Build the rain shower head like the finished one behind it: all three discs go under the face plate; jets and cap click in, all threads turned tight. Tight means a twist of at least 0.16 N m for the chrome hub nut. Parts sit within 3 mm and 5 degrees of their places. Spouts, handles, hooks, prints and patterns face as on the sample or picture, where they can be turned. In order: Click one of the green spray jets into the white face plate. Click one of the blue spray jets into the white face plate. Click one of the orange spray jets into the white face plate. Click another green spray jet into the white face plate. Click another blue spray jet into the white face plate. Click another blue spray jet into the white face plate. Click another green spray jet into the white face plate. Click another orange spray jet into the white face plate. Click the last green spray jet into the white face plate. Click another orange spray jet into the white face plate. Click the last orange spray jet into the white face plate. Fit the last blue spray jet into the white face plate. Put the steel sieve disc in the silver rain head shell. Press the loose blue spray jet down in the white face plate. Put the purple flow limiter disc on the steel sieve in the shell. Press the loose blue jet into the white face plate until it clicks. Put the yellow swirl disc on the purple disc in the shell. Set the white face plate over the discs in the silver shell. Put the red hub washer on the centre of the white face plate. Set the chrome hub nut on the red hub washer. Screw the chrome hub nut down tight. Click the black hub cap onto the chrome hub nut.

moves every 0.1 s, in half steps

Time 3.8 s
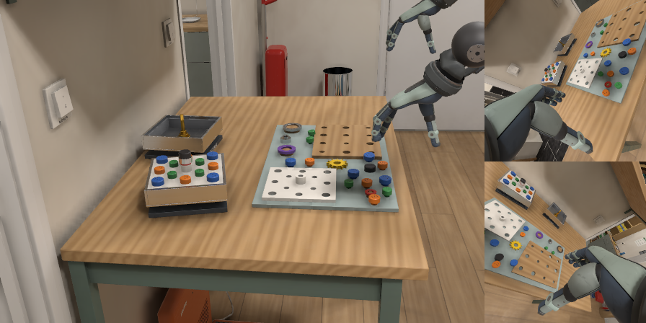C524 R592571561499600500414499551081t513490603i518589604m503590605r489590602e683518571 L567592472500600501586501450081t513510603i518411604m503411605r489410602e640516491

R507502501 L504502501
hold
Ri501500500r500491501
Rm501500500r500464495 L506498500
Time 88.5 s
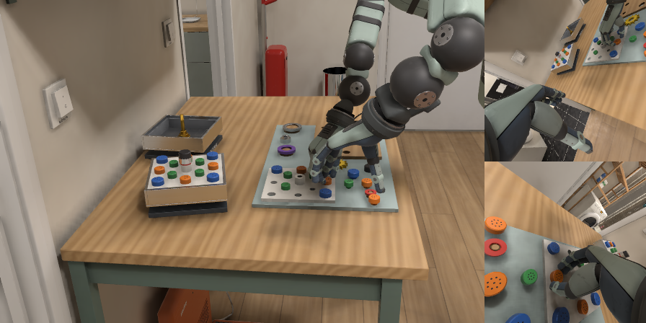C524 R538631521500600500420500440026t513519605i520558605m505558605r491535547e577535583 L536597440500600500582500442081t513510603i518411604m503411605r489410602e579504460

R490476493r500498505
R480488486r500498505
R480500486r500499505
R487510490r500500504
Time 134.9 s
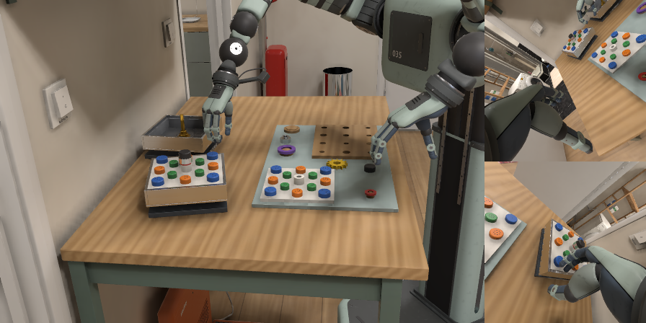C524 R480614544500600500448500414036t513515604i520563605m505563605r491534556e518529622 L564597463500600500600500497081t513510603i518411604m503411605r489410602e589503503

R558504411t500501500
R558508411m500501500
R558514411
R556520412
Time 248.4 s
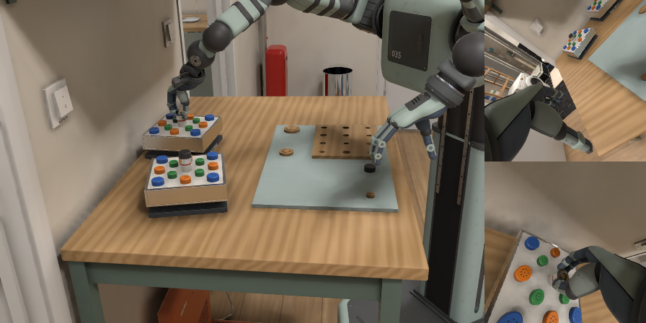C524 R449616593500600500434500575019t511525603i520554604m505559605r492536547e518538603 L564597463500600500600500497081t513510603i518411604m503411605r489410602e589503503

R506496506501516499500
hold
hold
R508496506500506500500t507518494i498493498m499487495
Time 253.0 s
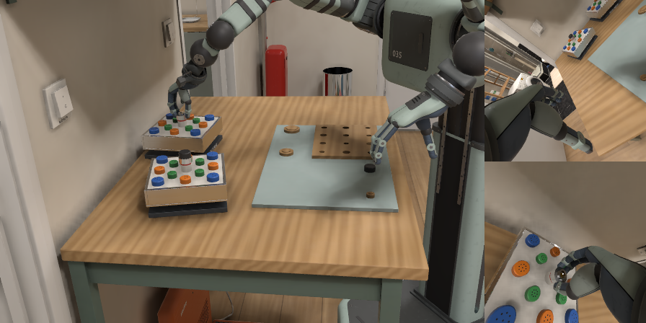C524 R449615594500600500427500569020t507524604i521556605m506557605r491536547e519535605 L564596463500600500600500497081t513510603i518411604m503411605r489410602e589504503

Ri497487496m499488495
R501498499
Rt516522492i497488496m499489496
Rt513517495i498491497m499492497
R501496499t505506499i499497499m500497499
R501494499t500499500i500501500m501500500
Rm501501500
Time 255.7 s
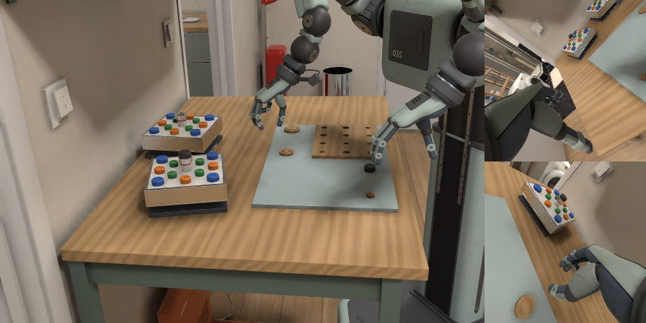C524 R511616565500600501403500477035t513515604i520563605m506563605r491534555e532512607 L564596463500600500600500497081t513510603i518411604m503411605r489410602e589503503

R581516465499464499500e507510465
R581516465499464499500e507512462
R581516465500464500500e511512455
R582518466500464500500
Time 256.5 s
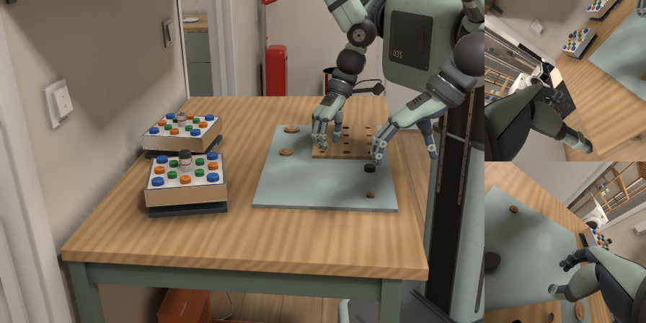C524 R543623550500600500426500432035t513515604i520563605m506563605r491534555e540517585 L564596463500600500600500497081t513510603i518411604m503411605r489410602e589503503

R579520466500464500500
R572518470500464500500e503532469
R565516474499466499500e476544484
R551516480499472499500e475544489
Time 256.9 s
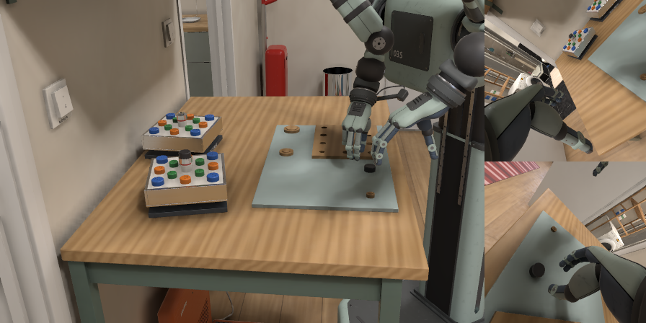C524 R562628541500600500450500413035t513515604i520563605m506563605r491534555e541524577 L564596463500600500600500497081t513510603i518411604m503411605r489410602e589503503

R537514486500478500500e479538493
R523512491500486500500e480532497
R510506499e480524503
hold
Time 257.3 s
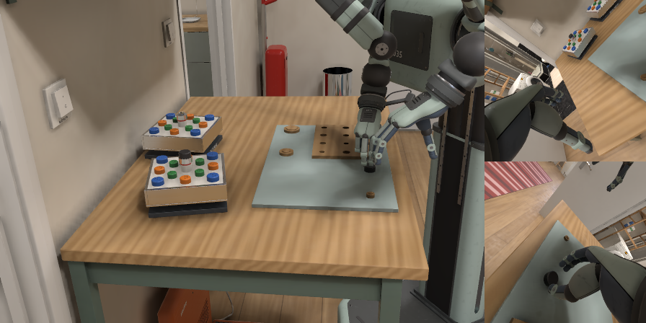C524 R567631539500600500460500408035t513515604i520563605m506563605r491534555e538531576 L564596463500600500600500497081t513510603i518411604m503411605r489410602e589503503

R501500504
hold
R500500503
hold
R501502501
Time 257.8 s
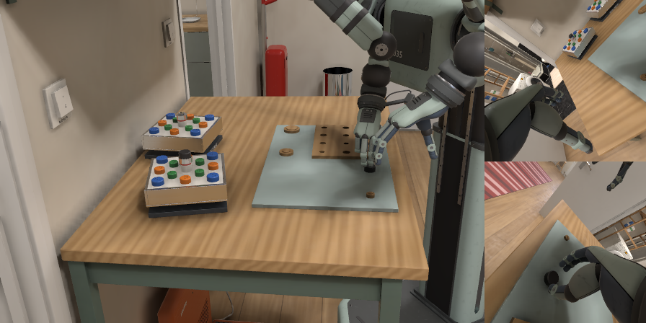C524 R566631539500600500460500408035t513515604i520563605m506563605r491534555e537531576 L564597463500600500600500497081t513510603i518411604m503411605r489410602e589503503

R503514503
R504524504t500501500i500498500m500498500e486538494
R503520503t500505500i500495500m500494500e486534497
R500512503
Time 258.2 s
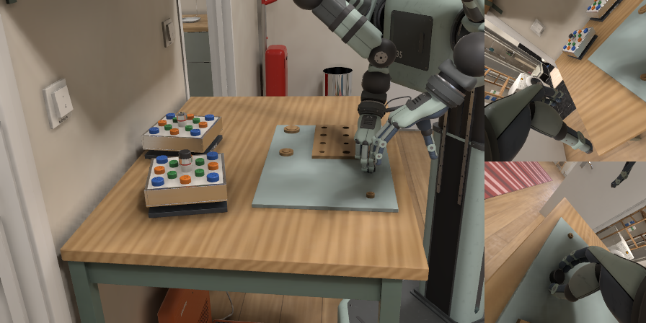C524 R567635539500600500460500408029t513518604i520560605m506560606r491534555e536537575 L564597463500600500600500497081t513510603i518411604m503411605r489410602e589503503

Rt500504500i500495500m500494500
Rt500504500i500495500m500495500
hold
R501496501t500501500i500499500
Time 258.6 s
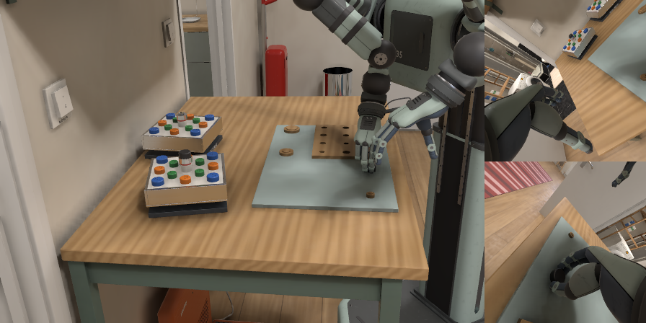C524 R567636539500600500460500408023t513520605i520556606m506555606r491534555e536537575 L564596463500600500600500497081t513510603i518411604m503411605r489410602e589503503

R500488503t500506498i500498499m499497498r500500499
R497478506t501511497i500496498m499495497r500500498
R482470513500502500500t501513497i499495499m500495498
R465464521500504500500i499494498m500494498r500500498
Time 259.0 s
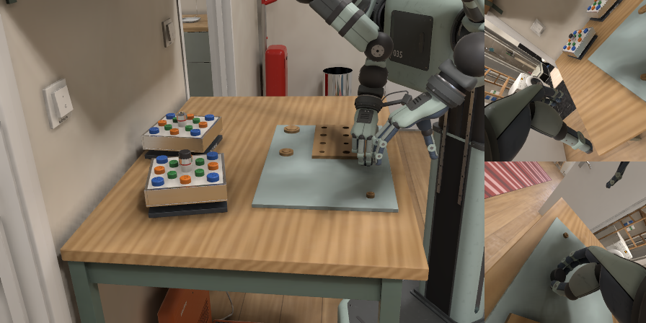C524 R565632540500600500459500409021t513522604i520556605m505555605r491534553e535533578 L564597463500600500600500497081t513510603i518411604m503411605r489410602e589503503

R442464530r500500498
R427466537500502500500r500500498
R415468543i499494499r500500498
R411472547500502500500e444510650
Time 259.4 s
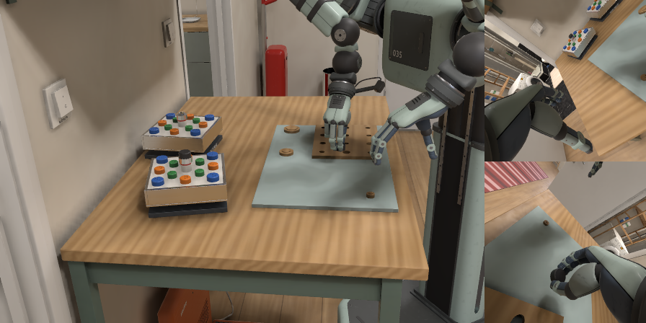C524 R547623548500600500457500410021t513522604i520555605m505555605r491534551e523529601 L564597463500600500600500497081t513510603i518411604m503411605r489410602e589503503

R408474547500504500500r500501498
R408476547
R410478545500502500500
R408478544499502501500r500501498
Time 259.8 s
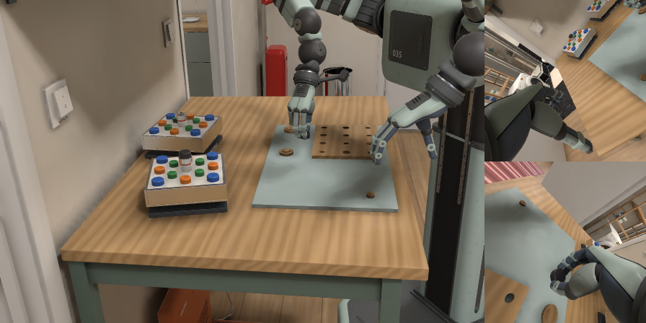C524 R527618558500600500455500411021t513522604i519555605m505555605r491535549e517532632 L564596463500600500600500497081t513510603i518411604m503411605r489410602e589503503

R408480544499504501500
R407480545
R407480545
R408482544501502501500e514518554
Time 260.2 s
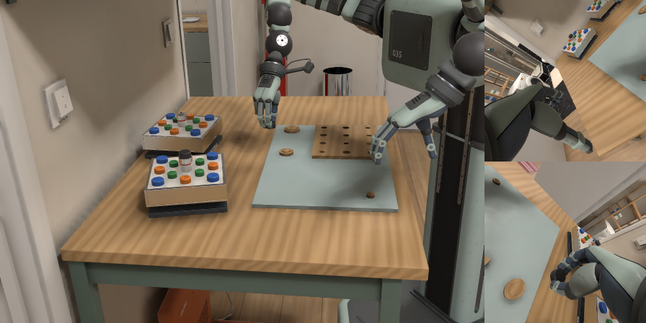C524 R506614568500600500454500411021t513522604i519555605m505555605r491536547e521535651 L564596463500600500600500497081t513510603i518411604m503411605r489410602e589503503

R408484544501504501500
R408484544500504500500
R405484544
R408484544500502500500
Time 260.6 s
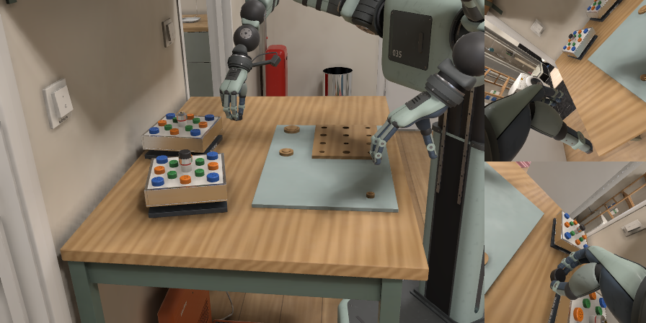C524 R488612577500600500452500412021t513522604i519555605m505555605r491536547e524538659 L564596463500600500600500497081t513510603i518411604m503411605r489410602e589503503

R408484544501504501500
R408486544
R410488543500502500500
R412488543500504500500t499511497r500500499
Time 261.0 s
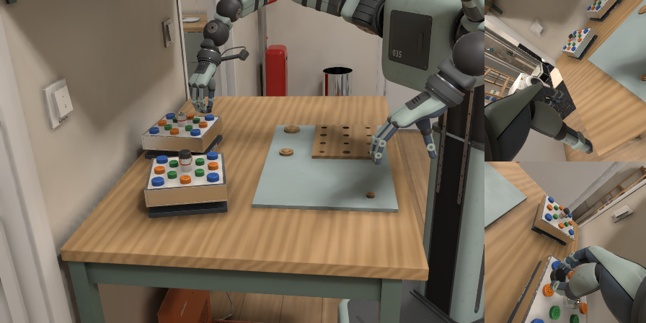C524 R465609588500600500450500413021t513522604i519555605m505555605r491536547e523538657 L564596463500600500600500497081t513510603i518411604m503411605r489410602e589503503

R424490537
R435492531
R448496524501502501500
R463500517
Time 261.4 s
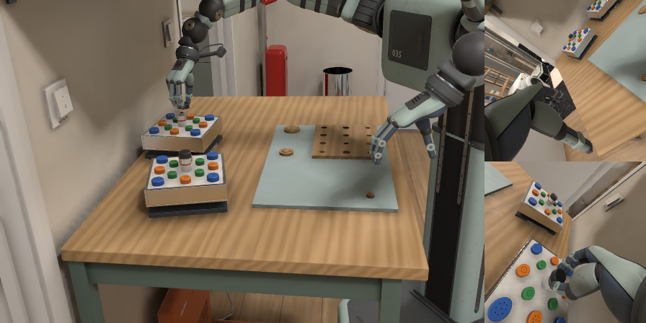C524 R452607594500600500449500414020t512522604i519555605m505555605r491536547e520539651 L564596463500600500600500497081t513510603i518411604m503411605r489410602e589503503

R482506510499502501500
R496510504
R501508501t502512497
R503504500
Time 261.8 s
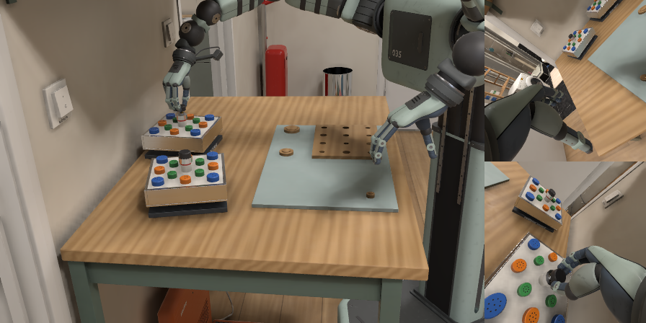C524 R449610595500600500448499414020t512522604i519555605m505555605r491536547e519540650 L564596463500600500600500497081t513510603i518411604m503411605r489410602e589503503

hold
hold
hold
R504502499
R504506499
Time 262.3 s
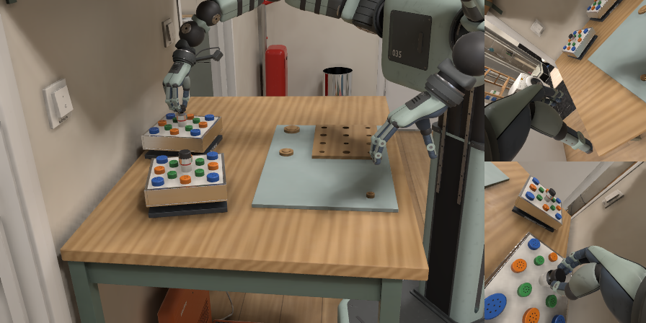C524 R449610595500600500448500415021t512522604i519555605m505555605r491536547e519540650 L564596463500600500600500497081t513510603i518411604m503411605r489410602e589503503

R504506499
R503506500
R503506500
R503506500
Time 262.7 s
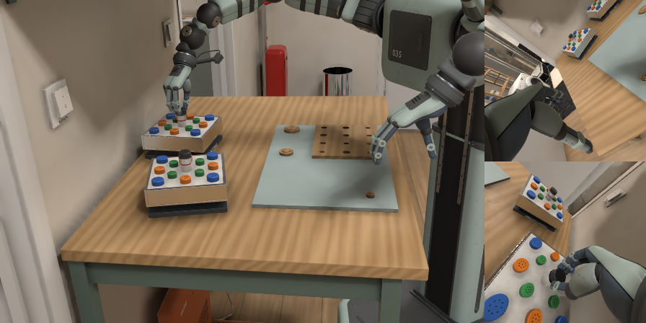C524 R449612595500600500448500415021t512522604i519555605m505555605r491536547e519541650 L564596463500600500600500497081t513510603i518411604m503411605r489410602e589503503

hold
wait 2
R503500500t500506499i500497499m500497499
R503502500t500499500i500499500m500499500
Ri500501500m500501500
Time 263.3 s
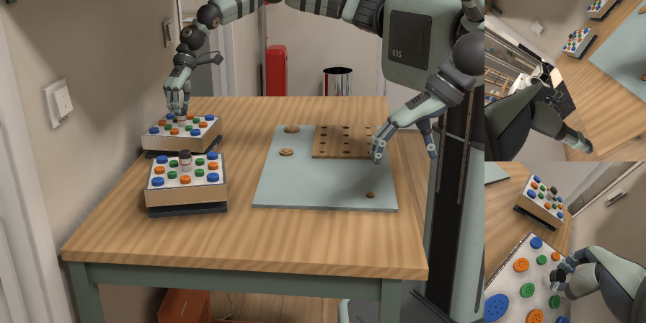C524 R449612594500600500448499415022t512521604i520555605m505555605r491536547e518542650 L564596463500600500600500497081t513510603i518411604m503411605r489410602e589503503

hold
Rt501500500i500502500m500501500
R501496501t500499500m500502500
R503480503t500495500i500505500m500506500e499498496
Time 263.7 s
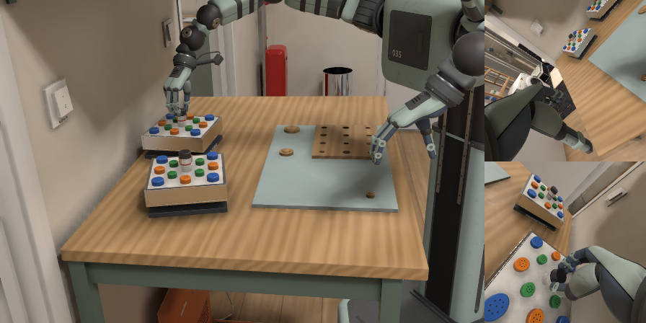C524 R449612595500600500448500415025t512519604i520557605m505557605r491536547e518542650 L564596463500600500600500497081t513510603i518411604m503411605r489410602e589503503

R501466499t500494500i500506500m500507500r500499504e501492496
R496470487500500500500t500496500r500498506e494494480
R489484475t500499500r500498507
R489500475
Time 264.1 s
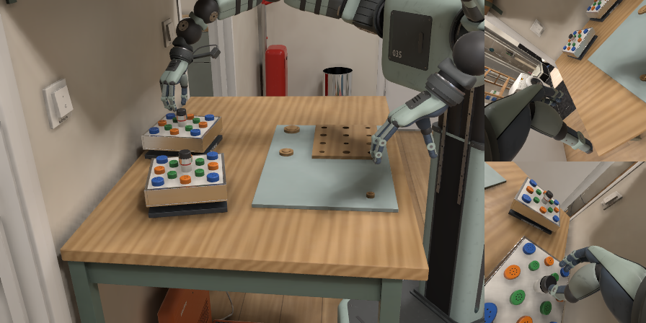C524 R447607591500600500448500414036t512515604i520563605m505564605r491534553e518540647 L564596463500600500600500497081t513510603i518411604m503411605r489410602e589503503

R491510483r500500503
R497516494
R501518499500500500500
R504524501
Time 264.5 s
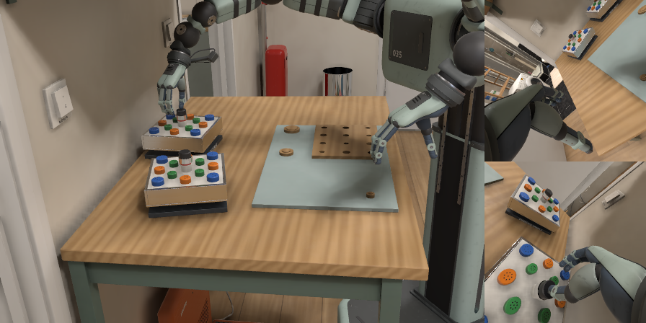C524 R446609590500600500448500415037t512514604i520563605m505564605r491534555e517542644 L564596463499600500600501497081t513510603i518411604m503411605r489410602e589503503

R503530503
R501530504t501502501
R501530504t502502501
hold
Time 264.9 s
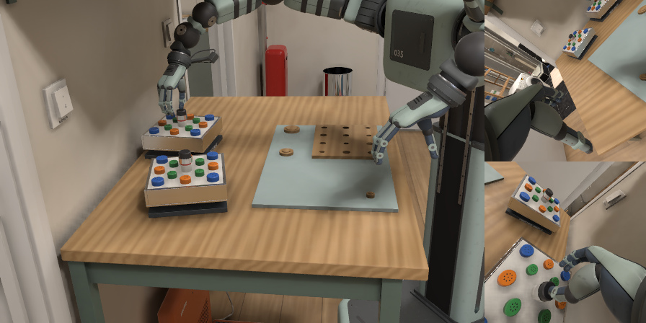C524 R446610589500600500448500414038t511513604i520563605m505564605r491534555e516542643 L565596463499600500600501497081t513510603i518411604m503411605r489410602e588504503

Rt503504501
R503526508
R501512507t504505501
R504494507
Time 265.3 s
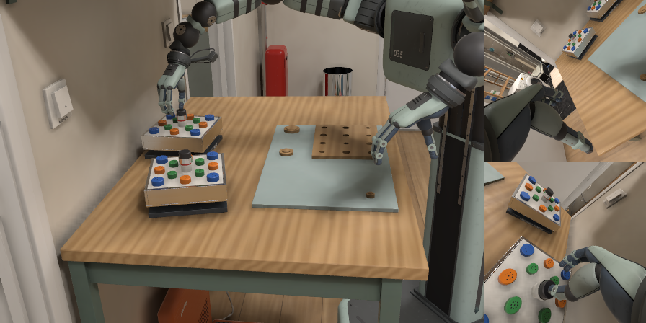C524 R446609590501600501448501415035t512515605i520563605m505564605r491534555e516542643 L564597463500600500600500497081t513510603i518411604m503411605r489410602e588504503

R516480510
R531466514t501500500i500501500
R550456521t499494499i500504500m500504500
R562454528t498491499i500507500m500507500
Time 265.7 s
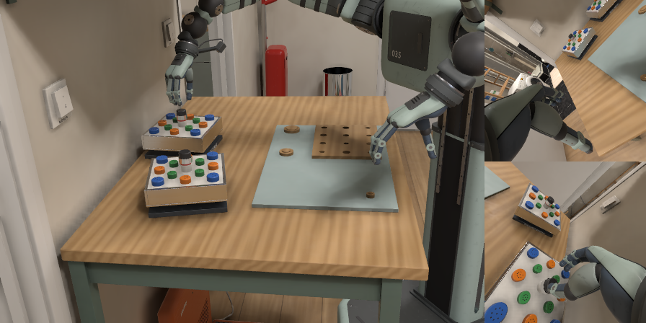C524 R454603593500600500448500414039t514514605i520565605m505566605r491534555e520537651 L564596463500600500600500497081t513510603i518411604m503411605r489410602e589503503

R567460530
R567466530t499495500i500504500e534494559
R559476528
R548486523
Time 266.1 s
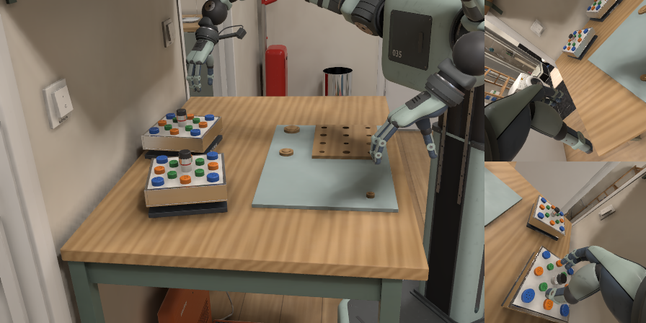C524 R467596599500600500448500415050t513508605i520570605m505570605r491534555e528535665 L564596463500600500600500497081t513510603i518411604m503411605r489410602e589503503

R530494513
hold
hold
hold
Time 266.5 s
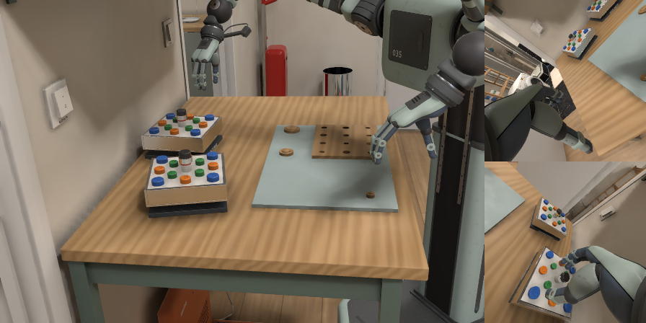C524 R469596600500600500448500415050t513508605i520571605m505570605r491534555e530536668 L564596463500600500600500497081t513510603i518411604m503411605r489410602e589503503

hold
hold
hold
hold
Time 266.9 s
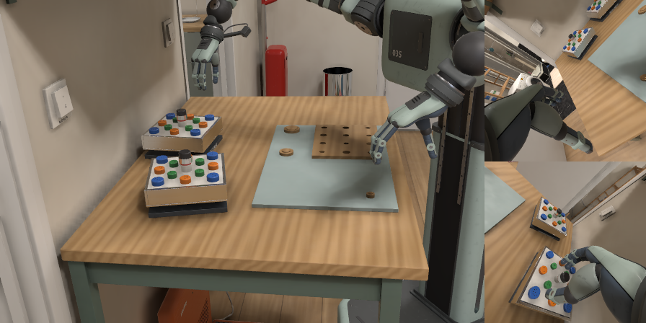C524 R469596600500600500448500414050t513508605i520571605m505570605r491534555e530536668 L564596463500600500600500497081t513510603i518411604m503411605r489410602e589503503

hold
hold
hold
hold
